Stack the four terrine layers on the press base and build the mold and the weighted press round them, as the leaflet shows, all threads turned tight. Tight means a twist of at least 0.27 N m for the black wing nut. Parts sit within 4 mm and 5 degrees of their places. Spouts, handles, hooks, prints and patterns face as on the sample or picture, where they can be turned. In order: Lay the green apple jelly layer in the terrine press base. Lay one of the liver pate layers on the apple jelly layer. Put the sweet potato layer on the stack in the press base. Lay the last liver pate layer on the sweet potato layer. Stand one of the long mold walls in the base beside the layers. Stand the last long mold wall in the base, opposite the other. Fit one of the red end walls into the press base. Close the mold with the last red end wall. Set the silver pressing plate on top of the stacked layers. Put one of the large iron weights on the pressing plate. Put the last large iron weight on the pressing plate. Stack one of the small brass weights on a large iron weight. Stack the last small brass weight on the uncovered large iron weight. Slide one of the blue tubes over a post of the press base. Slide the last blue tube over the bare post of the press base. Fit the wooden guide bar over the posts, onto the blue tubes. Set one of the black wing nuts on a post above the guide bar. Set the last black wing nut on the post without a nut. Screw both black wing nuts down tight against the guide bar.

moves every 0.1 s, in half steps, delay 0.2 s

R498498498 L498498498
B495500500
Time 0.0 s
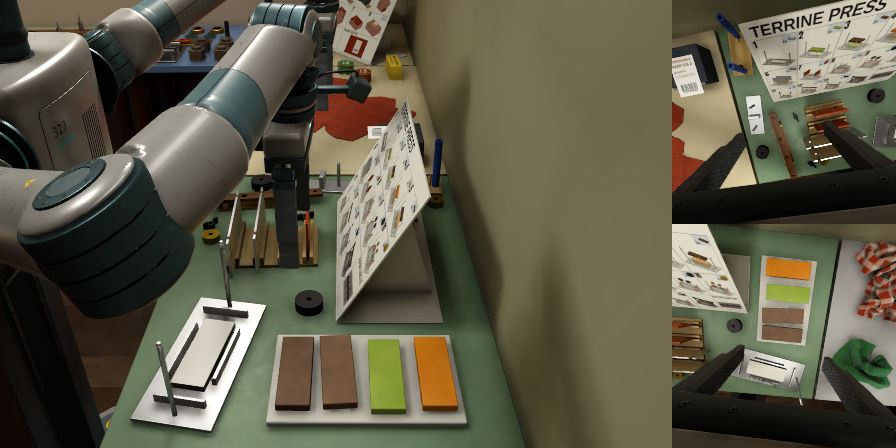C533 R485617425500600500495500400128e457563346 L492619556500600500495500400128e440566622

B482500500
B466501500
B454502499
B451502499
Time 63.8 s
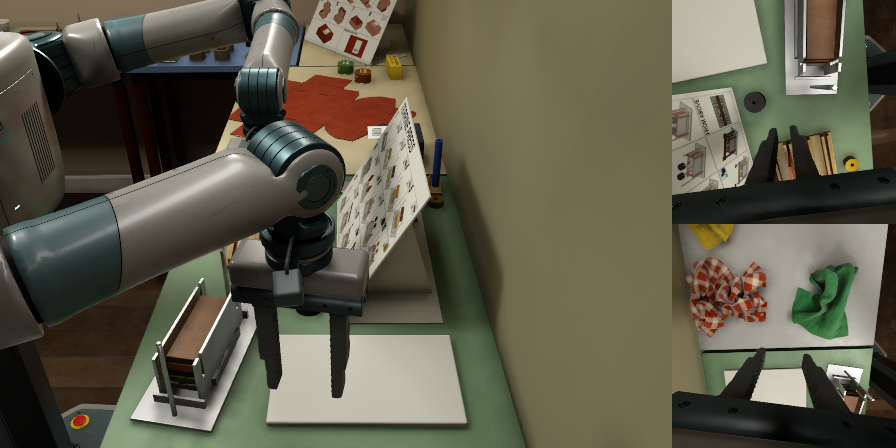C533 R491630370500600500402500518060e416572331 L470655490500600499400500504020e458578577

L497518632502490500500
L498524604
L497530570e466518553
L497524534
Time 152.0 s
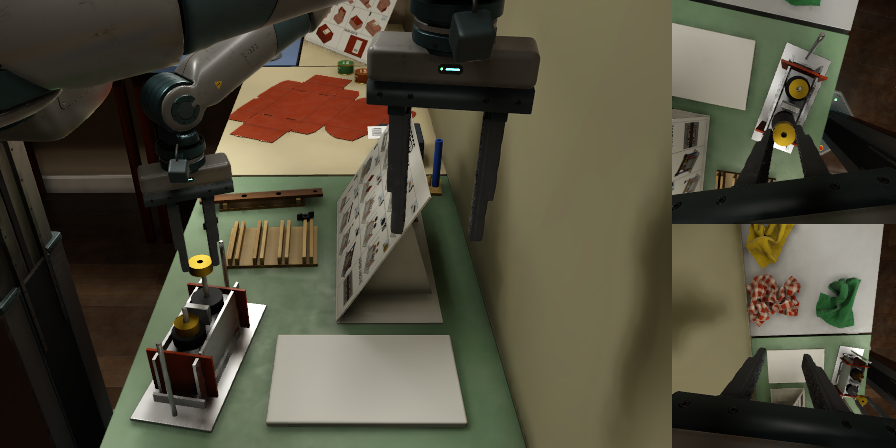C533 R524579371500600500402500518060e448521332 L445646448501600496406500466035e496543506

L498506502
L498518504
L498526504
L498522504
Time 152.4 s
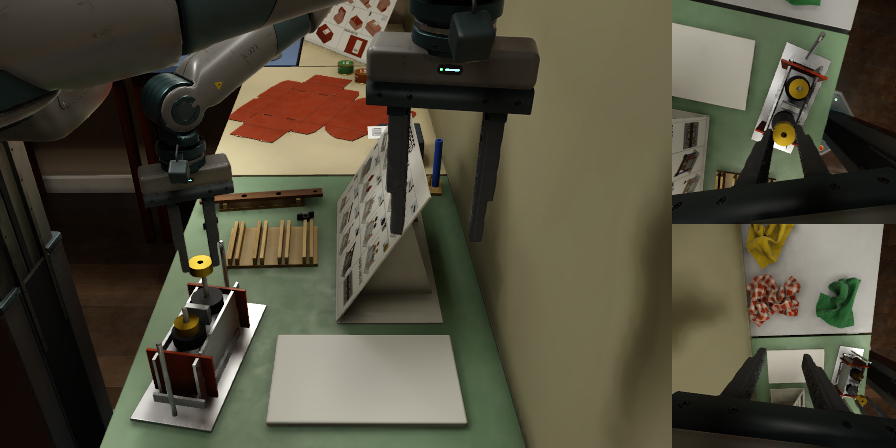C533 R523579371500600500402500518060e448521332 L445647448501600496406500466035e496544506

hold
hold
hold
hold
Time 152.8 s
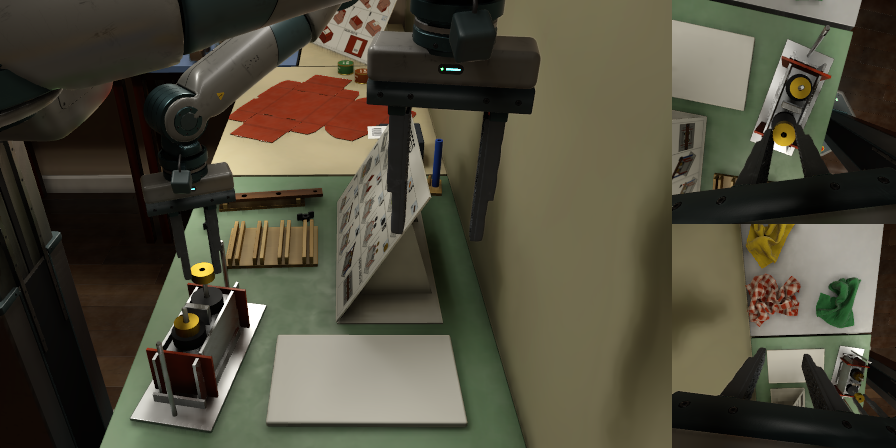C533 R524579371500600500402500518060e448521332 L445651448502600496406500466035e495546506

L498514502
L498532502
L496546502
L496546502
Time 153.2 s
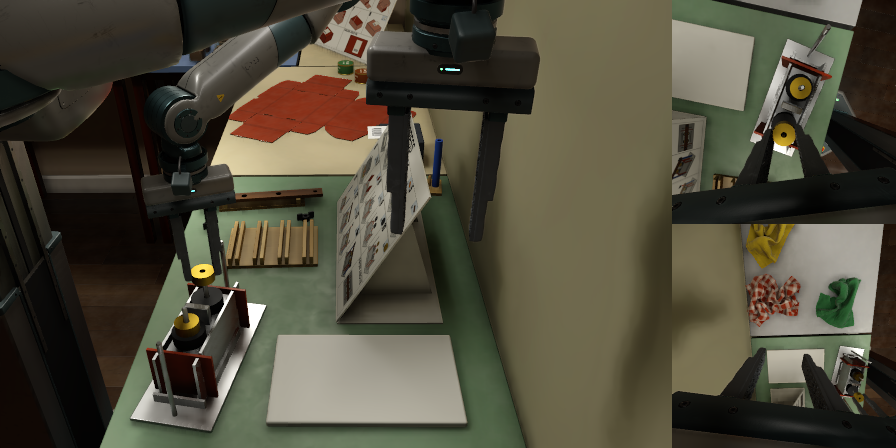C533 R523579371500600500402500518060e448521332 L445654448501600497406500466035e495548506

L496534502
L498520502e498532508
L496508502e501530514
L496504502500500500512e501534518
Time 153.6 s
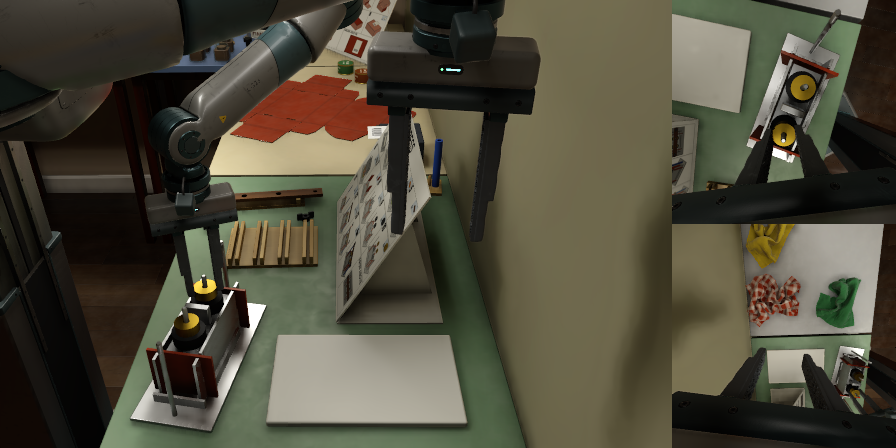C533 R524579371500600500402500518060e448521332 L445660448502600497406500466035e495554506

hold
hold
hold
L500498502
